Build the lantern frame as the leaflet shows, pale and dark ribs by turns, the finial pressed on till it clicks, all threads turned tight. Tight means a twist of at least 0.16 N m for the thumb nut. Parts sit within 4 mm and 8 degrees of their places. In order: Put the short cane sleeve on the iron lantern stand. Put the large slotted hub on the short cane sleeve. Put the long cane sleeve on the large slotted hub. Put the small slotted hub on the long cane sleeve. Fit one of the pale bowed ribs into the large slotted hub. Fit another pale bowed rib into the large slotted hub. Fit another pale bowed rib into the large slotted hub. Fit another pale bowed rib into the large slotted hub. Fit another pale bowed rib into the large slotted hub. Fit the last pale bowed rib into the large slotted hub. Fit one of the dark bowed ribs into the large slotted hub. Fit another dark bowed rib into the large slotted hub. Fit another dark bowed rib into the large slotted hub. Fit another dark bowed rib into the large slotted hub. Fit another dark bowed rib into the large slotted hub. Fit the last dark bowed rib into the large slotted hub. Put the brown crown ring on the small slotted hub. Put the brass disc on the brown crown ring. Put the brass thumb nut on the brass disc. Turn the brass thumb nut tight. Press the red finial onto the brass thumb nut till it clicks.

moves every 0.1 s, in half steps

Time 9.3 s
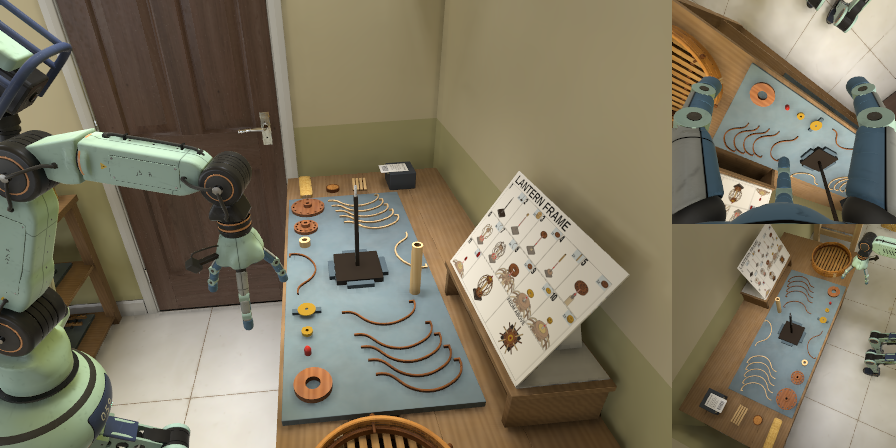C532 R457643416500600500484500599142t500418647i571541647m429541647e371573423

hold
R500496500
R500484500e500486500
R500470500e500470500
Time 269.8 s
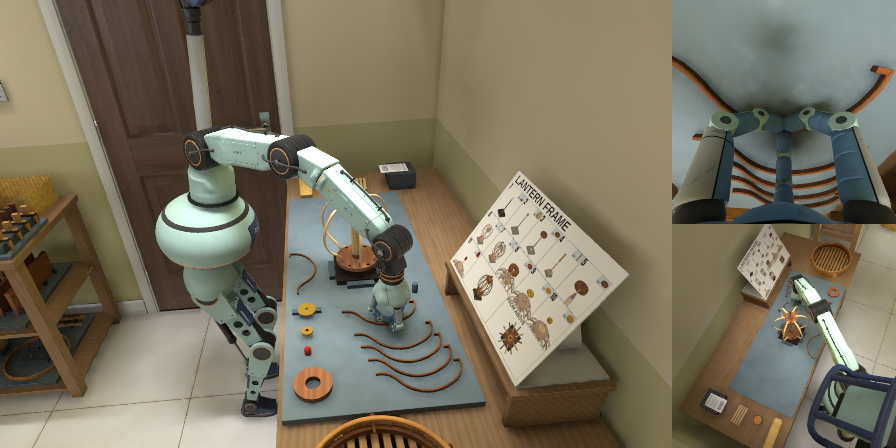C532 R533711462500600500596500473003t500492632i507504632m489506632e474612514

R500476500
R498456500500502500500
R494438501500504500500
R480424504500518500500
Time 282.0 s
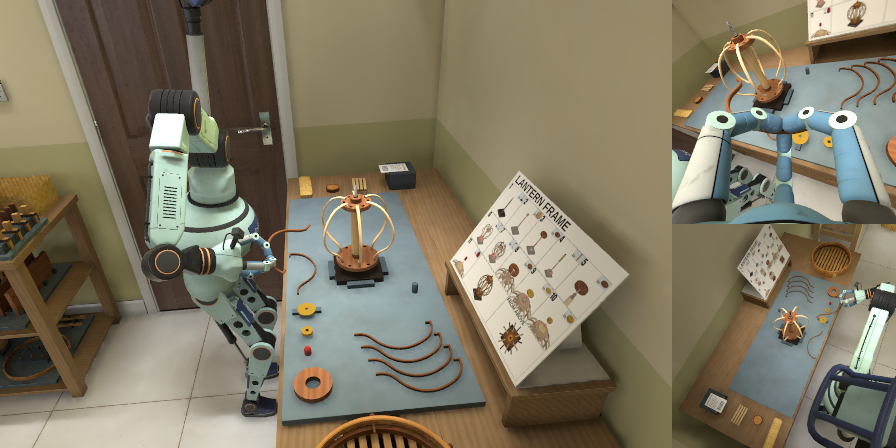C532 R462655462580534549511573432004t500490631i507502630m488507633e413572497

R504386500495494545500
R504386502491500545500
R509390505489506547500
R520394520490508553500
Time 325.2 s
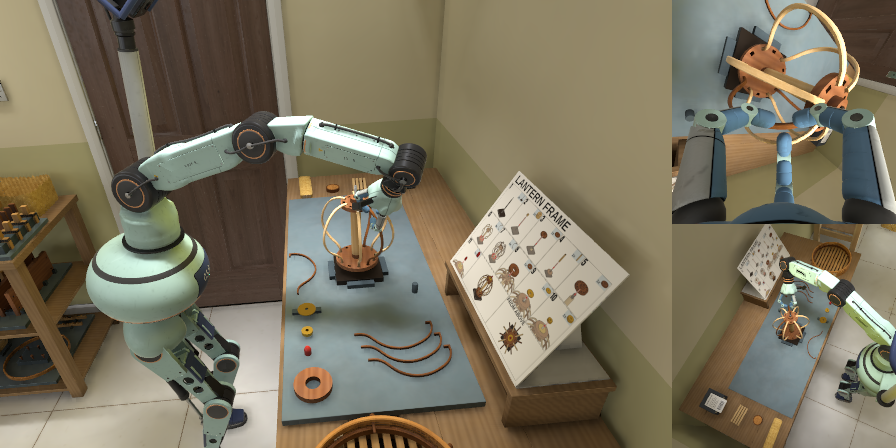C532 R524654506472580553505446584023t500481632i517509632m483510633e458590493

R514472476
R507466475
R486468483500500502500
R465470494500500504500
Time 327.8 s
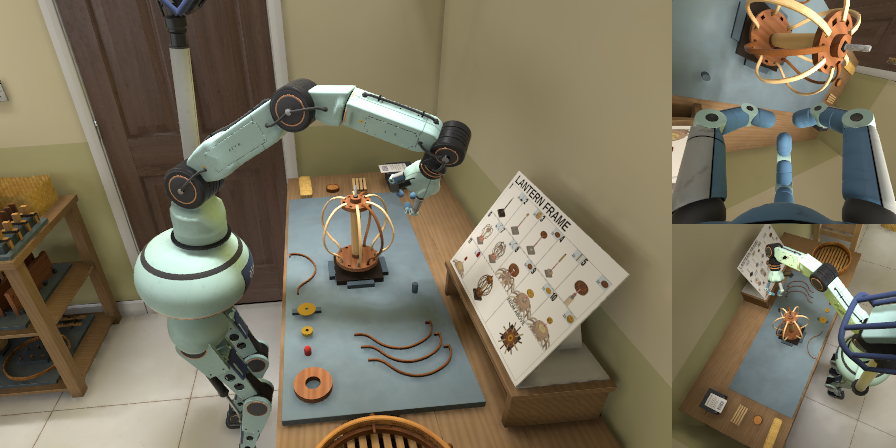C532 R546641503472580553505446584022t500481632i517509632m483510633e481572494

hold
hold
hold
hold
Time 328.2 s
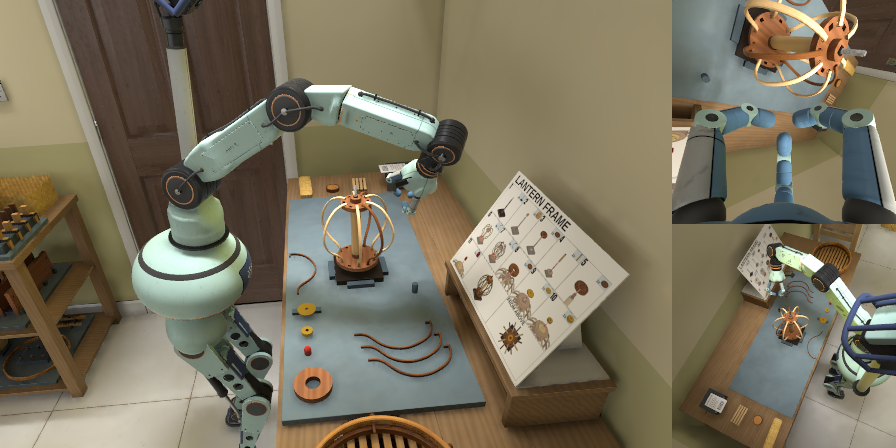C532 R545640502472580553505446584022t500481632i517509632m483510633e480572493

hold
R498500500
hold
hold
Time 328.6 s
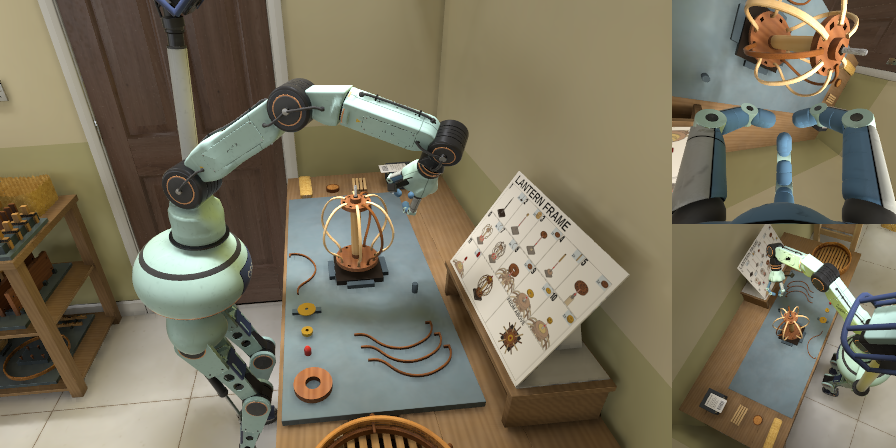C532 R545641502472580553505446584022t500481632i517509632m483510633e480572493

R500512484494510505500t500498500i501501500m499501500
R500524466489522509500
R500538446481536514500
R503550431476546517500m499500500
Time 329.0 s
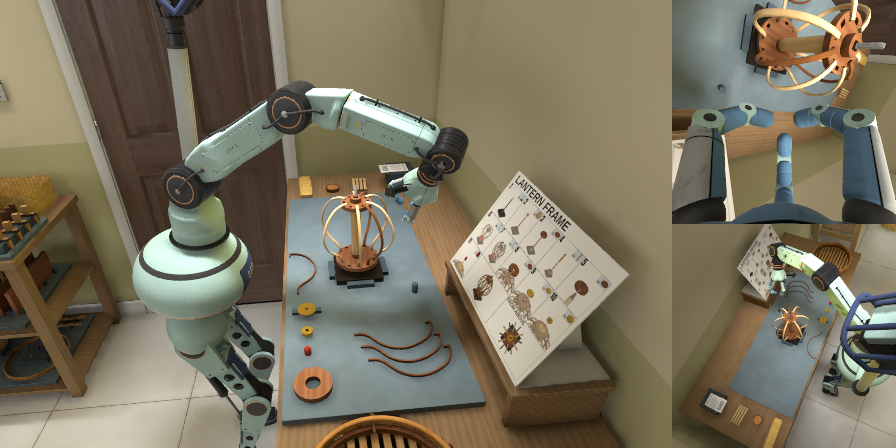C532 R545646496475583550521454586025t500479632i518510632m482511633e480573491

R502558421474550517500
R501562415472554517500
R503562413471556515500
R503562413471556515500
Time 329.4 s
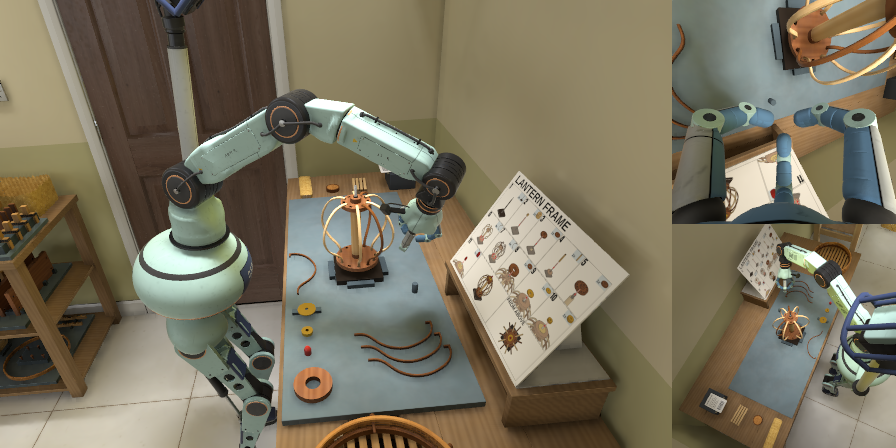C532 R546659477483589542559476577026t500479632i518510632m482510633e481577484

R501562415473554513500
R503562415473554511500
R503562415473552509500
R501562413475554507500
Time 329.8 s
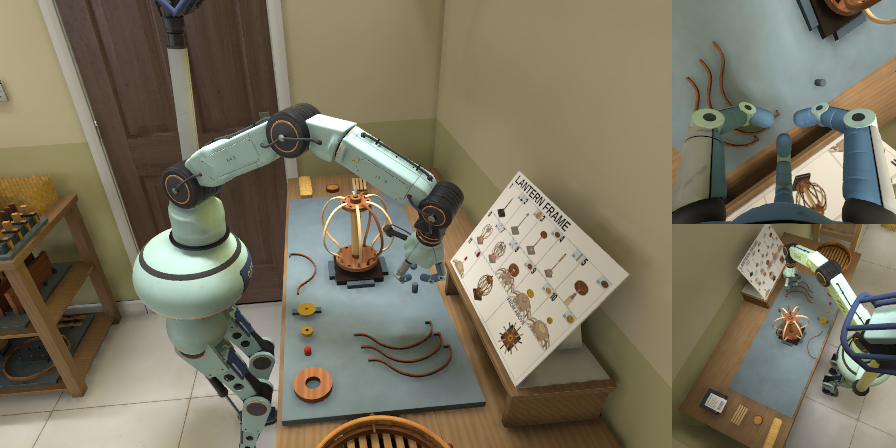C532 R547671461488594531584493553026t500479632i518510632m482510633e481583478

R501562415474554505500
R503564413474552505500
R505562415476552503500
R503562415478552498500
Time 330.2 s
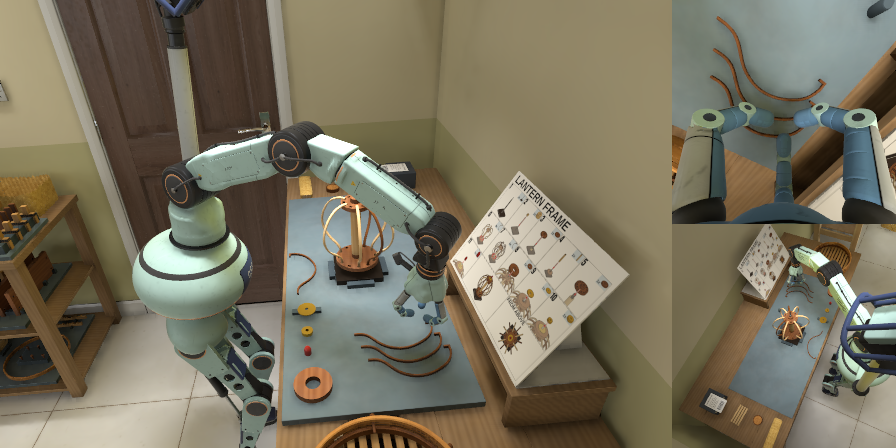C532 R548686439494599516599504511026t500479632i518510632m482510633e482591471

R502560419477550496500
R502556425479546496500
R502544443483534496500
R502530460490522497500
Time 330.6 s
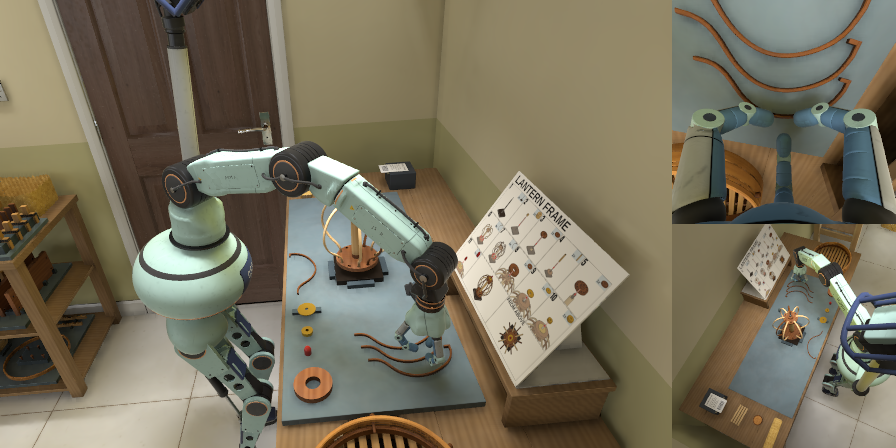C532 R548698423499600503597502478026t500479632i518510632m482510633e483600466

R502514480494512497500
R501506490
hold
hold
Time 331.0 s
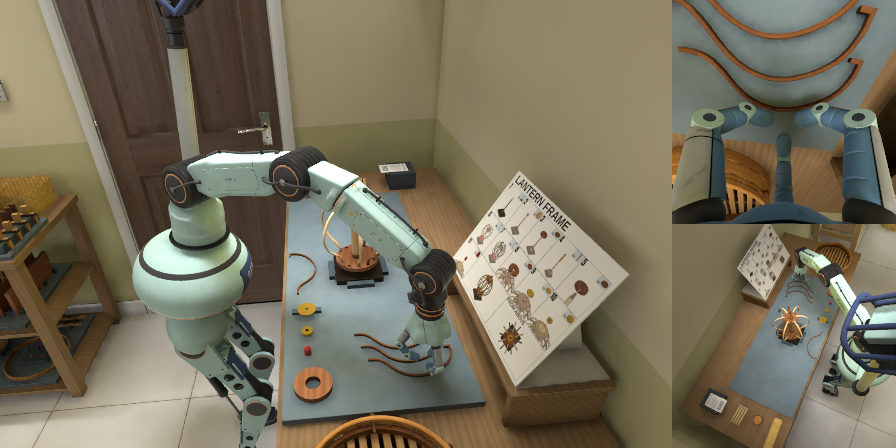C532 R548700420501600501596500472026t500479632i518510632m482510633e482602465

hold
R502518502
R502536500
R502542500
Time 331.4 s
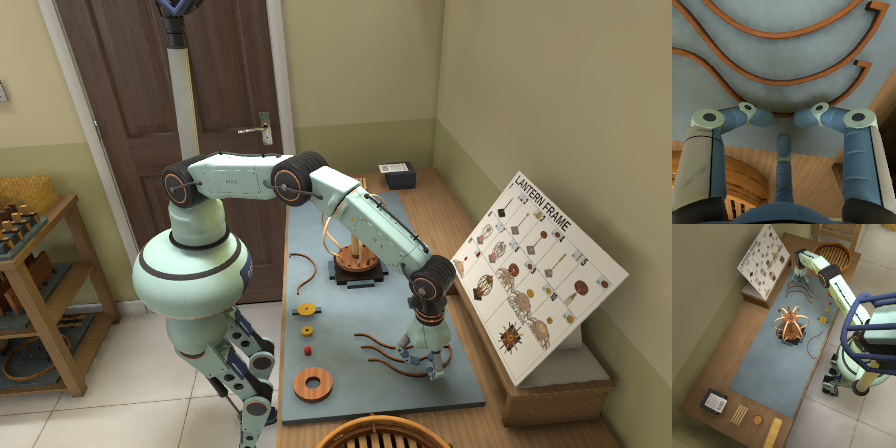C532 R549705420500600501596500473026t500479632i518510632m482510633e483604465

R502536500498500500500
R500532500
R500526500
R500514500
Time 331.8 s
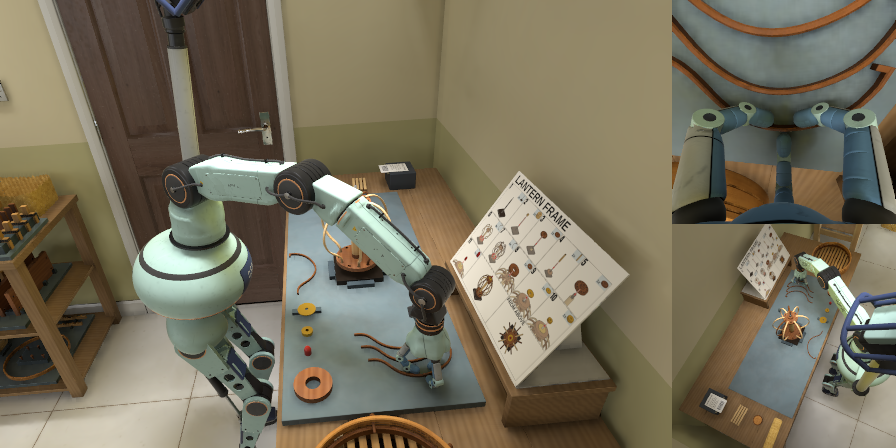C532 R549711420500600500596499473025t500479632i518510632m482510632e484609464

hold
Rt500505500i496498500m504498500
hold
hold
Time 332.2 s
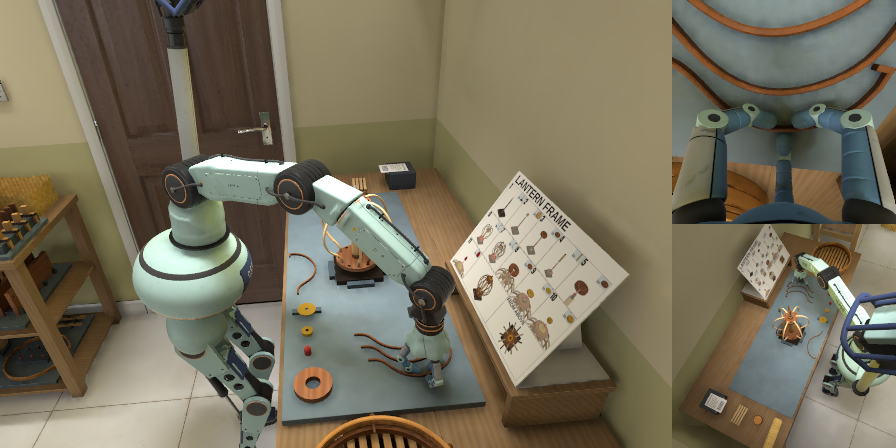C532 R549711420501600500596499473018t500483632i515509632m485509632e484609464

Rt500503500i496498500m504498500
Rt500503501i496498501m504498501
Rt500503501
Rt500504500i496498500m504498500
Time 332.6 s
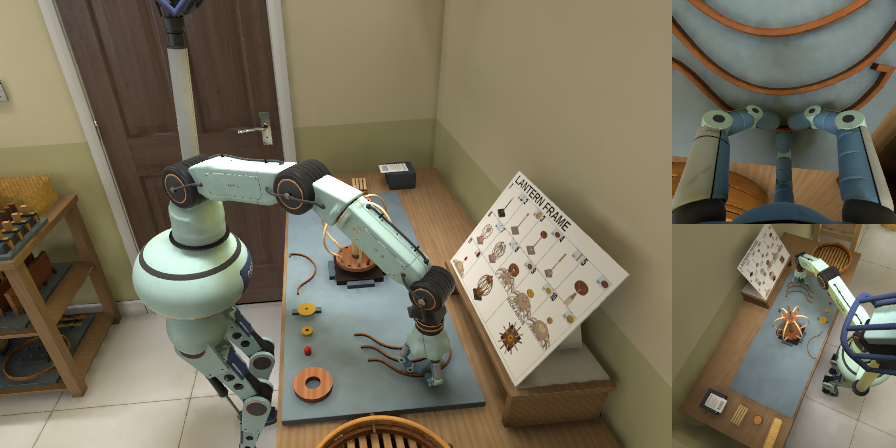C532 R549711420501600500596499473011t500487633i511507633m488507633e484609464

Rt500504500i496497500m501500500
Rt500505500i496497500
Rt500504500i495498500
Rt500505500i495498500
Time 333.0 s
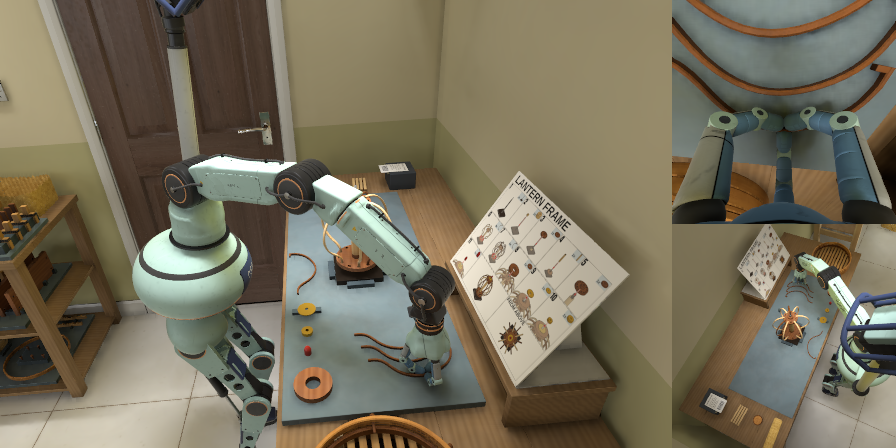C532 R549711420501600500596499473005t500491633i508504633m488507633e484609464

Rt500500499i499500499m501499499
Rt500502498i496498497m505497497
Rt500504496i493497494m509495494
Rt500506495i492496493m510494493
Rt500506496
Ri491496493
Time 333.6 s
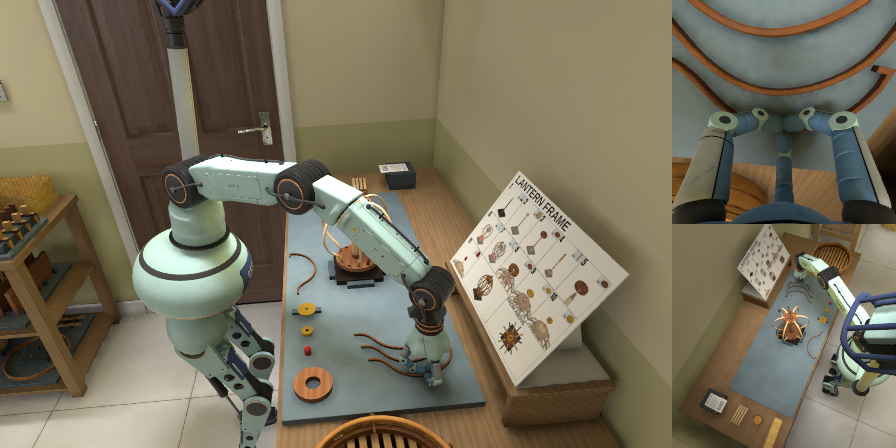C532 R549711420500600500596499473003t500492632i507503632m489507632e484609464

Ri491496494m509494494
hold
R500500500
R500490500
R500476500
R498458500500502500500
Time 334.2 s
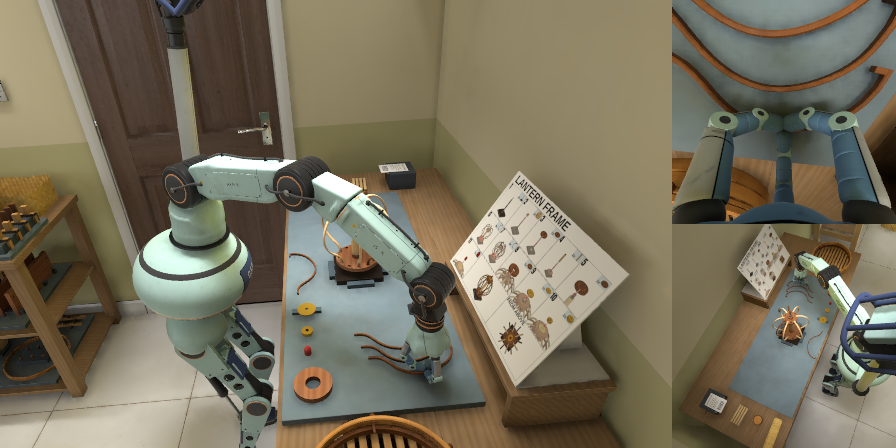C532 R549709420500600500596499473003t500492632i507503632m489506632e484607464

R490446501502506500500m509495494
R460452504504526502500
R428468508504548504500
R411482513506558503500
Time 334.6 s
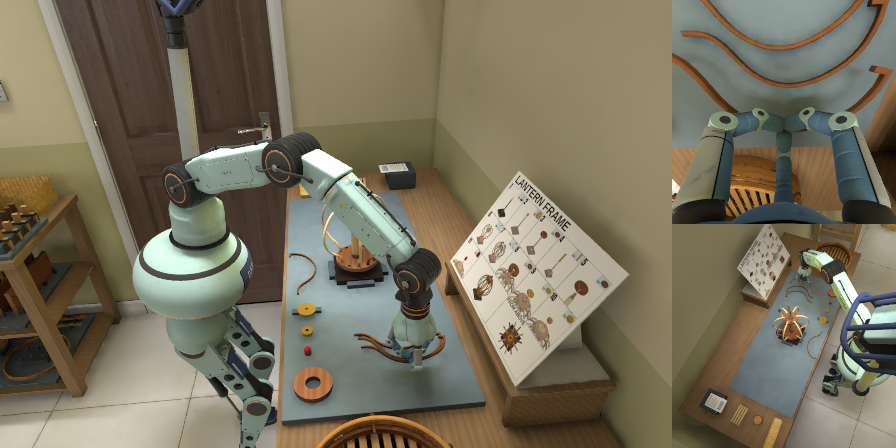C532 R538699421500600502587501450003t500492632i507503632m489506632e479593465

R407488514506560503500
R407490514504562504500
R407490512502564502500
R409490514502562502500
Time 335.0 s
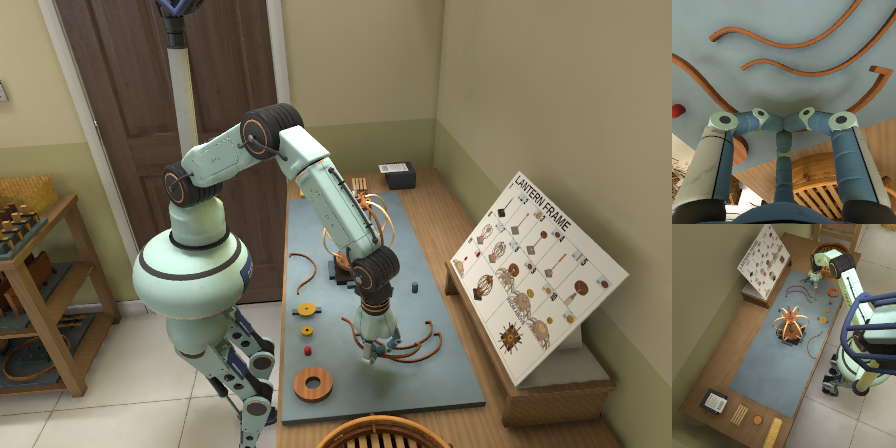C532 R518697424501600505554503416003t500492632i507503632m489506632e470578465

R409492514502562502500
R411492513500562502500
R413492511500562502500
R413492511500562502500
